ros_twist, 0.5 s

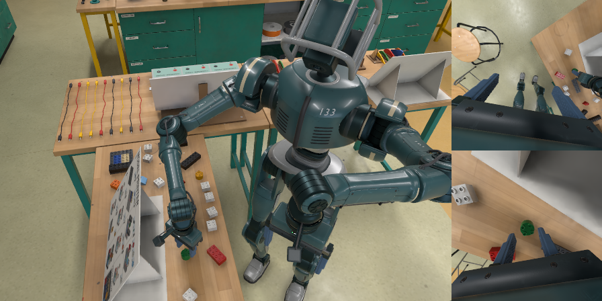R 511 -175 48, -1 0 -100, -7 -100 0, 46. L 530 160 371, 0 0 -100, 0 -100 0, 110. Base. Camera 935 243 1044, -61 -39 -69, -55 84 1

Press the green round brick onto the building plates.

right_twist: {linear: {x: 0.003, y: 0.000, z: -0.002}, angular: {x: 0.00, y: 0.00, z: 0.00}}
right_gripper: {position: 0.046}
left_twist: {linear: {x: 0.000, y: 0.000, z: 0.000}, angular: {x: 0.00, y: 0.00, z: 0.00}}
left_gripper: {position: 0.110}
cmd_vel: {linear: {x: 0.000, y: 0.000}, angular: {z: 0.000}}
